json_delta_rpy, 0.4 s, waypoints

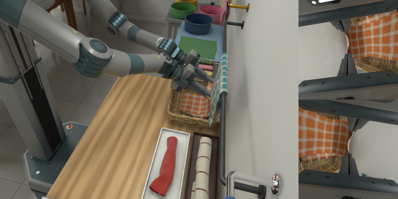R 847 28 952, 85 5 -52, 52 0 85, 2. L 846 134 954, 85 -5 -52, -52 0 -85, 2. Base. Camera 766 -798 1616, -17 73 -67, 97 25 3

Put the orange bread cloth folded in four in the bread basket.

{"right": {"position": {"x": -60.2, "y": -4.6, "z": -42.4}, "rotation": {"roll": 0.0, "pitch": 9.2, "yaw": 0.0}, "grip": 0.00}, "left": {"position": {"x": -60.0, "y": -4.3, "z": -43.1}, "rotation": {"roll": 0.1, "pitch": 8.9, "yaw": 0.1}, "grip": 0.00}, "base": {"forward": 0.0, "left": -0.1, "turn_left": 0.0}}
